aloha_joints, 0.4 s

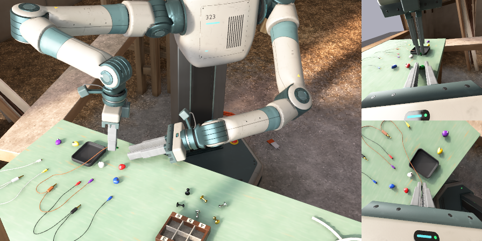R joints -38 104 35 124 -86 87 -28, 427 -486 42, -5 -12 -99, -94 33 1, 5. L joints 61 -11 -77 73 107 -41 126, 449 -429 16, -33 -89 -32, -94 35 -1, 20. Torso joints 557. Camera 1358 -577 830, -76 25 -61, 31 95 0
[1.063, -0.193, -1.351, 1.267, 1.870, -0.709, 2.200, 0.16, -0.660, 1.819, 0.605, 2.166, -1.509, 1.523, -0.497, 0.04, 0.557]

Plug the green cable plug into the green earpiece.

[1.065, -0.192, -1.354, 1.268, 1.868, -0.709, 2.204, 0.00, -0.728, 1.858, 0.584, 2.182, -1.544, 1.422, -0.441, 0.00, 0.556]
